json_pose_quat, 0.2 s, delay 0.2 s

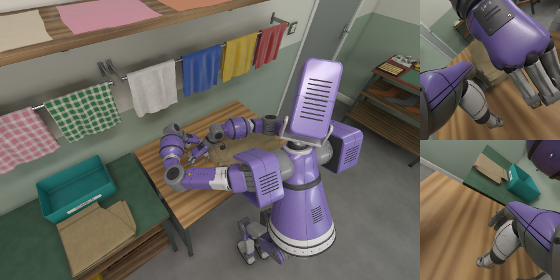R 394 277 92, -1 0 -100, 0 100 0, 69, tips 15 5 125, 21 89 125, 4 89 125, -13 89 122. L 491 278 92, 0 0 -100, 0 100 0, 70, tips 15 -4 125, 21 -89 125, 4 -89 125, -13 -90 122. Base. Camera -233 513 1052, 60 -28 -75, -40 -91 2
{"right": {"position": [0.394, 0.277, 0.092], "rotation": [0.003, 0.001, -1.000, 0.001], "gripper": 0.069, "thumb": [0.015, 0.005, 0.125], "index": [0.021, 0.089, 0.125], "middle": [0.004, 0.089, 0.125], "ring": [-0.013, 0.089, 0.122]}, "left": {"position": [0.491, 0.278, 0.092], "rotation": [0.001, 0.002, -1.000, 0.002], "gripper": 0.070, "thumb": [0.015, -0.004, 0.125], "index": [0.021, -0.089, 0.125], "middle": [0.004, -0.089, 0.125], "ring": [-0.013, -0.090, 0.122]}, "base": [0.000, 0.000, 0.000]}

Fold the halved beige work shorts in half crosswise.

{"right": {"position": [0.395, 0.276, 0.093], "rotation": [0.003, 0.001, -1.000, 0.000], "gripper": 0.070, "thumb": [0.015, 0.004, 0.125], "middle": [0.004, 0.088, 0.125]}, "left": {"position": [0.492, 0.277, 0.092], "rotation": [0.002, 0.002, -1.000, 0.002], "thumb": [0.015, -0.005, 0.125], "middle": [0.004, -0.088, 0.125], "ring": [-0.012, -0.089, 0.122]}, "base": [0.013, -0.057, 0.033]}
